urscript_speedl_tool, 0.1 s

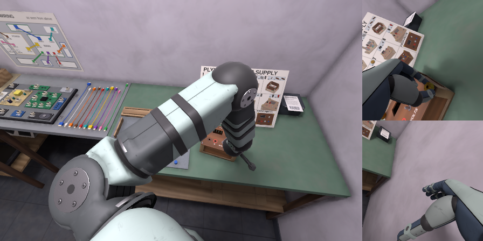R 520 215 -184, 0 100 0, 69 0 73, 81, tips 13 -10 103, 18 89 104, 3 90 105, -11 90 102. L 243 667 351, 0 100 3, -64 2 -77, 5, tips 13 -27 104, 13 -52 106, 6 -37 61, -8 -35 55. Base. Head 43 52. Camera 764, 0 79 62, 100 0 0

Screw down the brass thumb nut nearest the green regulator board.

speedl(in_tool([0.000, 0.000, 0.000, 0.00, 0.00, 0.00]), a=5) # right
rq_move(0) # right
set_thumb([0.000, 0.000, 0.000]) # right
set_index([0.000, 0.000, 0.000]) # right
set_middle([0.000, 0.000, 0.000]) # right
set_ring([0.000, 0.000, 0.000]) # right
speedl(in_tool([0.000, 0.000, 0.000, 0.00, 0.00, 0.00]), a=5) # left
rq_move(253) # left
set_thumb([0.000, 0.000, 0.000]) # left
set_index([0.000, 0.000, 0.000]) # left
set_middle([0.000, 0.000, 0.000]) # left
set_ring([0.000, 0.000, 0.000]) # left
set_base([0.000, 0.000, 0.00])
set_head([0.00, 0.00])
